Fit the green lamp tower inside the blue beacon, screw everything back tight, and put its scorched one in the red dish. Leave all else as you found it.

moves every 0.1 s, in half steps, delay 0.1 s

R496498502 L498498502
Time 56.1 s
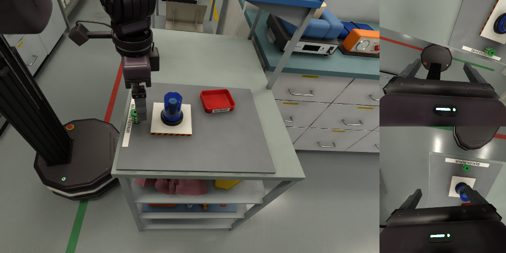C552 R482591338500600500475500597110e412504314 L455599424500600500525500403110e406488474

B500497497
B500488491
B501477482
L498500492 B501466473
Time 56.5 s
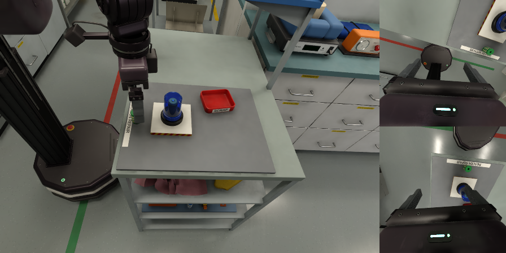C552 R480591334500600499477500597110e411504311 L456599421500600500523500403110e408488472

B500458466
R499502490 B500453463
B500452461
B500453462
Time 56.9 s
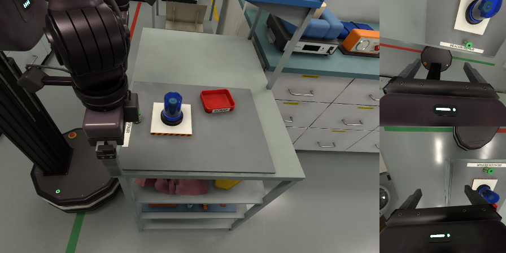C552 R476592302500600500487500599110e405504290 L460599390500600500512500401110e417488450

B500457465
B501464471
B501473478
B500483486
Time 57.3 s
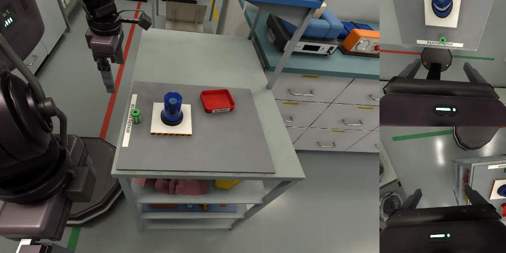C552 R467591273500600501498499600110e395504267 L461599363500600501502501400110e424488426

hold
hold
hold
hold
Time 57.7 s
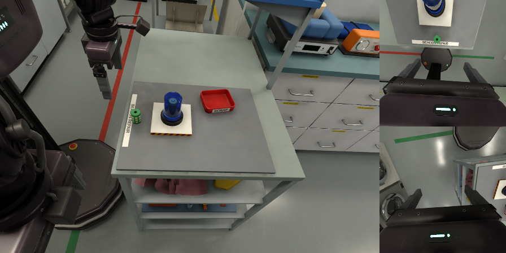C552 R465591270500600500499500600110e392504262 L461599360500600500501500400110e425488420

hold
hold
hold
hold
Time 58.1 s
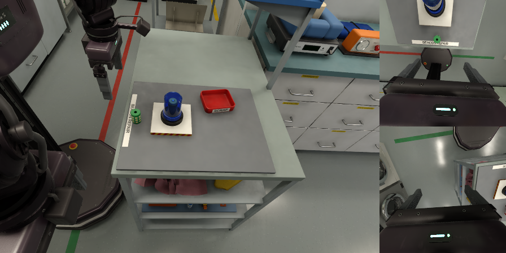C552 R466591269500600500499500600110e392504262 L461599359500600501501501400110e425488419

hold
hold
R498498502500500500470 L503504520500488500460
L508510540500474500460
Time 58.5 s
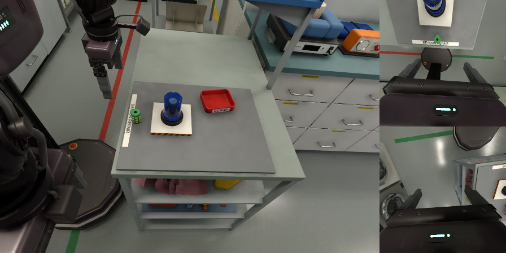C552 R466591270500600500499500600110e392504262 L461599360500600500502500400110e425488420

L514514563500460500460
L519516583500450500460
L520518591500444500460e524512567
L520520593500444498461e531522576
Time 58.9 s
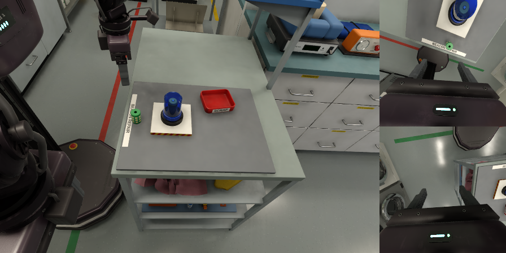C552 R466591269500600500499500600080e392504262 L465602375500600500534500406072e428489429

L520520591500444498500e533534586
L522520591500442500500e536548592
L522520591500442500500e532558596
L520520591502444500500e524564593
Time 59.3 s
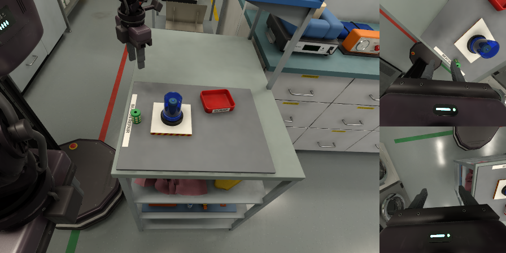C552 R466591269500600500499500600080e392504262 L470607395500600499572500430040e435496449

L517518581502450500500e513560579
L514516567500458500500e504546560
L511510549500470498500e501536542
L506506534502480498500e504532530
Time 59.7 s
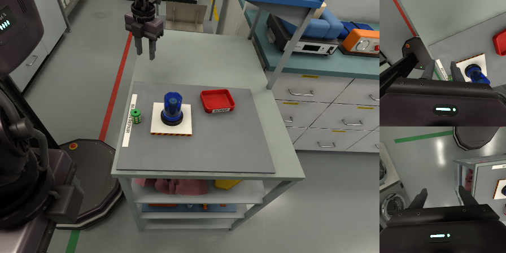C552 R466591270500600500499500600080e392504262 L474611411500600500592500460040e438508468

L501502516502488500500
L500500504
hold
hold
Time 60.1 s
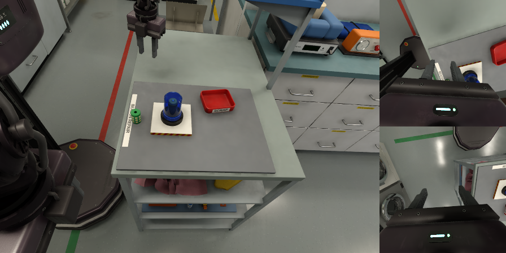C552 R466591269500600500499500600080e392504262 L475612414500600501594500467040e438512472

R496498502
hold
R496498502 L496498504
R494496504
hold
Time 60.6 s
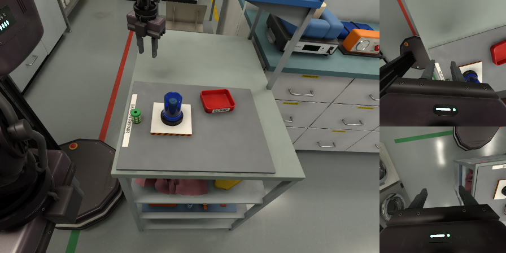C552 R466591270500600500499500600080e392504262 L475612414500600501594500467040e438512472

hold
hold
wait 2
R496500500504502498500
R496502500506506496500
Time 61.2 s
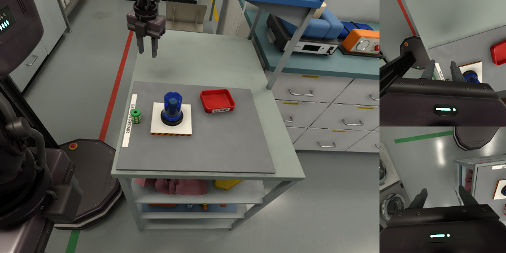C552 R465591270500600501499499600080e392504262 L475612414500600501594500467040e438512472

R498504498510508495500 L496498502
R500506500512508495500
R500510502516508493500
R502512504520510493500
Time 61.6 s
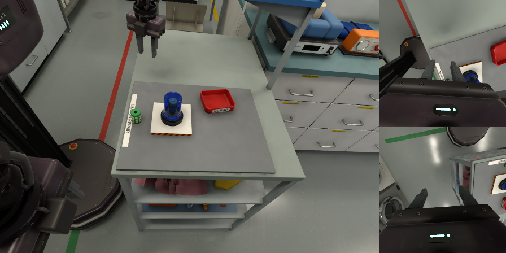C552 R466593269504600509505491599080e389508259 L475612414500600501594500467040e438512472

R504516508522512493500
R507520514524512493500e488554473
R511522521526510492500e492564470
R516524531530508492500e496572470
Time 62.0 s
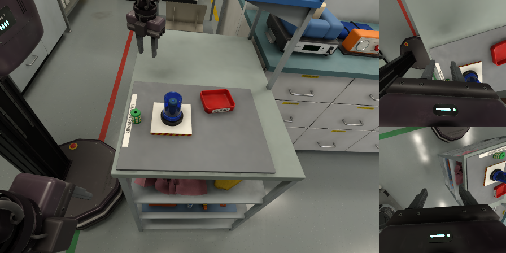C552 R467597271511596526512473595080e385518253 L475612414500600501594500467040e438512472

R521524541532506492500e502574474
R525526553534504492500e511578479
R532524566534502494500e521584481
R537520580534498494500e535588488
